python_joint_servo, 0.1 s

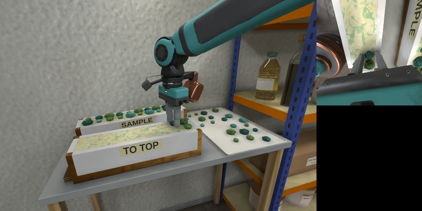R joints -31 11 100 0 70 107, 648 358 109, 0 0 -100, 97 26 0, 33. Camera 184 507 334, 92 -20 -33, -23 -97 -5
arm.servo_j([-0.548, 0.184, 1.739, -0.004, 1.213, 1.863])
arm.gripper.move(0.033)

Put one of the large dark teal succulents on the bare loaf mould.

arm.servo_j([-0.542, 0.170, 1.712, -0.005, 1.256, 1.848])
